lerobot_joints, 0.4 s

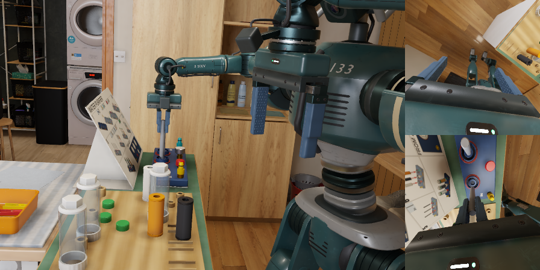R joints 89 112 -93 106 -91 86 -79, 250 -571 184, 0 0 -100, -96 28 0, 14. L joints 139 51 -114 116 123 -91 60, 362 207 374, 0 0 -100, 0 -100 0, 110. Torso joints 477. Base. Camera 713 658 515, -43 -87 -25, -90 43 7
{"right_j1.pos": 88.7, "right_j2.pos": 111.7, "right_j3.pos": -92.9, "right_j4.pos": 106.4, "right_j5.pos": -90.5, "right_j6.pos": 85.9, "right_j7.pos": -78.9, "right_grip.pos": 12, "left_j1.pos": 138.9, "left_j2.pos": 50.5, "left_j3.pos": -114.5, "left_j4.pos": 116.4, "left_j5.pos": 122.9, "left_j6.pos": -90.9, "left_j7.pos": 59.6, "left_grip.pos": 100, "t1.pos": 477.5, "forward.pos": 0.0, "left.pos": 0.0, "turn_left.pos": 0.0}

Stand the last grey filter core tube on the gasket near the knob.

{"right_j1.pos": 88.3, "right_j2.pos": 112.5, "right_j3.pos": -93.2, "right_j4.pos": 105.7, "right_j5.pos": -90.6, "right_j6.pos": 85.3, "right_j7.pos": -80.4, "right_grip.pos": 7, "left_j1.pos": 138.9, "left_j2.pos": 50.5, "left_j3.pos": -114.5, "left_j4.pos": 116.3, "left_j5.pos": 122.9, "left_j6.pos": -91.0, "left_j7.pos": 59.5, "left_grip.pos": 100, "t1.pos": 477.5, "forward.pos": 0.0, "left.pos": 0.0, "turn_left.pos": 0.0}
